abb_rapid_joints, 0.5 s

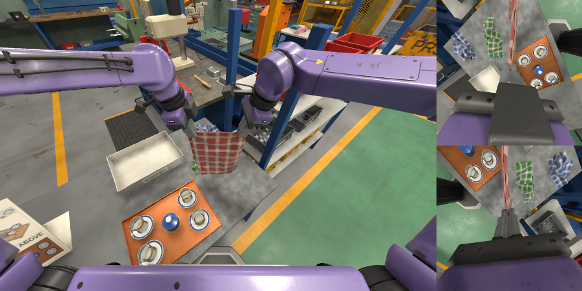R joints 142 36 59 107 109 81 -66, 458 -75 1214, 11 24 -96, 98 15 15, 3. L joints 154 30 46 108 -17 -74 -27, 456 84 1214, 12 -21 -97, -98 12 -15, 3. Torso joints 830. Base. Head 0 50. Camera 128 -1 1541, 64 0 -77, 0 -100 0
T_ROB_R: MoveAbsJ [142.2,36.0,59.2,107.4,108.8,80.6,-65.6], vmax, fine, tool0;
T_ROB_R: g_MoveTo 3.0;
T_ROB_L: MoveAbsJ [153.7,29.8,46.4,108.3,-17.2,-74.1,-27.2], vmax, fine, tool0;
T_ROB_L: g_MoveTo 2.6;
Set_torso [829.9];
Set_base [0.0,0.0,0.0];
Set_head [0.1,50.0];

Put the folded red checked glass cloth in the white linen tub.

T_ROB_R: MoveAbsJ [142.3,36.1,59.3,107.5,108.8,80.7,-65.6], vmax, fine, tool0;
T_ROB_R: g_MoveTo 4.8;
T_ROB_L: MoveAbsJ [153.9,30.0,46.3,108.5,-17.2,-74.1,-27.2], vmax, fine, tool0;
T_ROB_L: g_MoveTo 0.0;
Set_base [61.8,9.1,17.5];
